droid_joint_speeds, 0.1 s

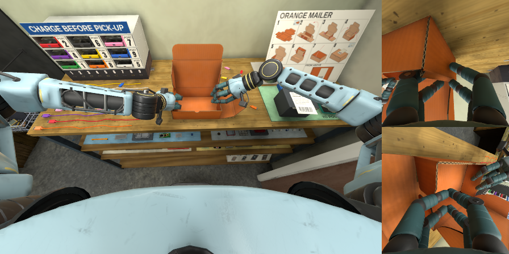R joints 71 58 -83 99 118 -51 -70, 498 -117 916, 10 73 -68, -13 69 72, 0, tips 17 0 128, 19 10 133, -19 9 133, -19 -2 130. L joints 98 42 -119 126 28 -55 -1, 501 67 912, 69 -27 -67, 37 93 0, 14, tips 18 15 129, 19 -16 129, -19 -10 128, -19 14 128. Torso joints 670. Base. Camera 114 0 1352, 48 -1 -88, -2 -100 0

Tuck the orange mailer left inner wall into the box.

[0.00, 0.00, 0.00, 0.00, 0.00, 0.00, 0.00, 1.00, 0.000, 0.029, -0.018, 0.000, -0.045, -0.030, 0.000, -0.045, -0.030, 0.000, 0.045, -0.030, 0.03, 0.01, 0.01, 0.01, 0.03, 0.00, -0.02, 1.00, 0.000, -0.023, -0.004, 0.000, 0.035, -0.010, 0.000, 0.024, -0.009, 0.000, -0.033, -0.003, 0.001, 0.000, 0.000, 0.00]
